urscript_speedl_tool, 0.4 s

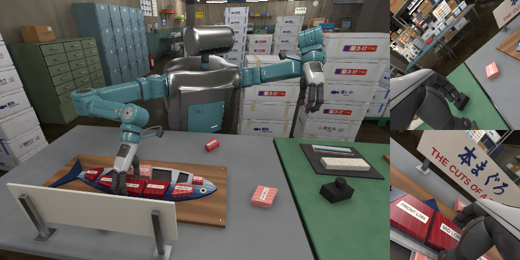R -215 455 479, 0 100 0, -32 0 -95, 53, tips 15 13 124, 21 80 126, 4 81 125. L 367 249 624, 0 100 -1, 5 1 100, 45, tips 15 -16 124, 21 -77 126, 4 -77 126. Base. Camera 492, -1 48 88, 100 2 0

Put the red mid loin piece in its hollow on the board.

speedl(in_tool([0.000, 0.003, -0.050, 0.00, -0.07, -0.02]), a=5) # right
rq_move(97) # right
set_thumb([-0.003, -0.023, 0.000]) # right
set_index([0.000, 0.021, 0.000]) # right
set_middle([0.000, 0.015, 0.000]) # right
speedl(in_tool([0.000, 0.000, 0.000, 0.00, 0.00, 0.00]), a=5) # left
rq_move(134) # left
set_thumb([0.000, 0.000, 0.000]) # left
set_index([0.000, 0.000, 0.000]) # left
set_middle([0.000, 0.000, 0.000]) # left
set_base([0.000, 0.000, 0.000])
